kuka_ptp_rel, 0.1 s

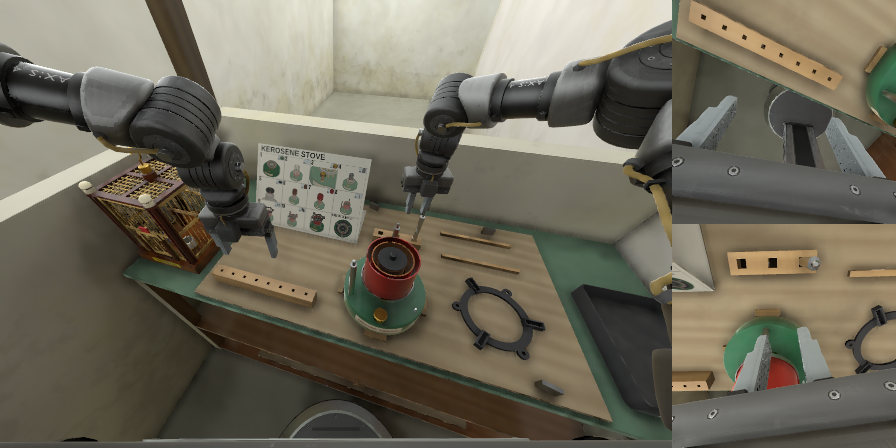R joints 116 19 -127 83 -65 28 -23, 602 -225 236, 0 1 -100, -8 -100 -1, 30. L joints 123 27 -115 124 -67 20 -1, 440 189 260, 0 0 -100, -8 -100 0, 97. Torso joints 754. Base. Head 0 45. Camera 131 0 652, 70 0 -71, 0 -100 0

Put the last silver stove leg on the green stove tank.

R: PTP_REL {A1 -1.88, A2 0.13, A3 -0.15, A4 -3.75, A5 -0.67, A6 0.16, A7 -12.72}
L: PTP_REL {A1 -0.17, A2 -0.01, A3 -0.06, A4 0.09, A5 0.06, A6 -0.25, A7 0.08}
SET_torso({t1 1.6})
